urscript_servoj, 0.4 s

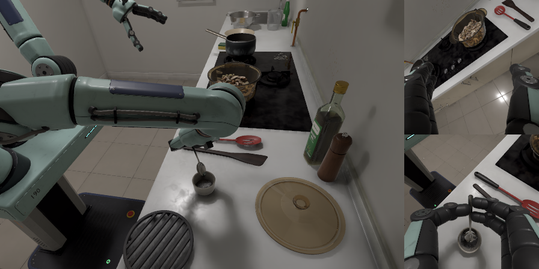R joints -4 61 15 52 -30 106 -52, 651 6 130, -39 50 -78, 81 59 -3, 0, tips 0 -13 159, 15 9 160, -15 9 160. L joints 11 -34 -27 131 -3 37 -7, 369 503 309, 74 0 -67, -37 -83 -41, 152, tips 0 92 177, 15 -91 178, -15 -91 178. Torso joints 524. Camera 806 -479 581, -18 74 -64, 98 19 -6
servoj([-0.0654, 1.0698, 0.2589, 0.9081, -0.5232, 1.8520, -0.9139]) # right
rq_move(255) # right
set_thumb([0.000, -0.013, 0.159]) # right
set_index([0.015, 0.009, 0.160]) # right
set_middle([-0.015, 0.009, 0.160]) # right
servoj([0.1927, -0.5867, -0.4744, 2.2785, -0.0568, 0.6520, -0.1156]) # left
rq_move(0) # left
set_thumb([0.000, 0.092, 0.177]) # left
set_index([0.015, -0.091, 0.178]) # left
set_middle([-0.015, -0.091, 0.178]) # left
set_torso([0.524])

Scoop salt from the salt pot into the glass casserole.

servoj([-0.0007, 1.1771, 0.2837, 0.8211, -0.5025, 1.9306, -1.0111]) # right
set_thumb([0.000, -0.009, 0.155]) # right
set_index([0.015, 0.007, 0.160]) # right
set_middle([-0.015, 0.007, 0.160]) # right
